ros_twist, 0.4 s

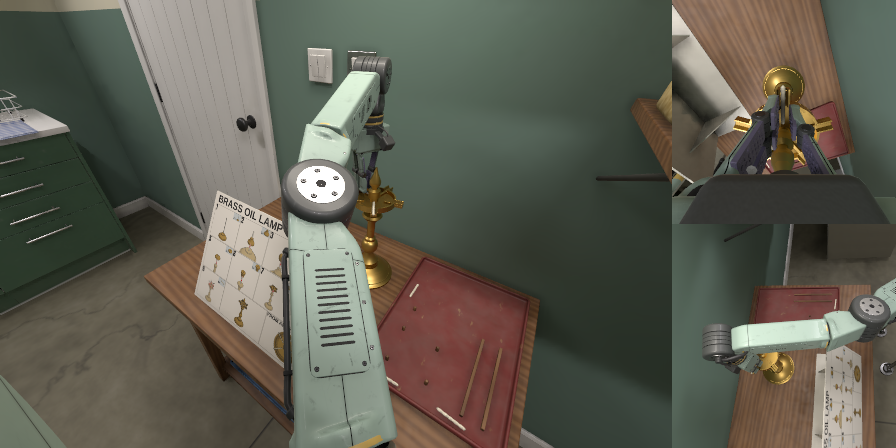R 820 293 281, 0 0 -100, 85 -52 0, 13. Base. Camera 232 43 614, 70 40 -59, 50 -87 0

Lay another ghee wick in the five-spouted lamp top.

twist: {linear: {x: -0.109, y: 0.025, z: 0.072}, angular: {x: 0.01, y: 0.00, z: 0.00}}
gripper: {position: 0.016}
cmd_vel: {linear: {x: 0.000, y: 0.000}, angular: {z: 0.000}}
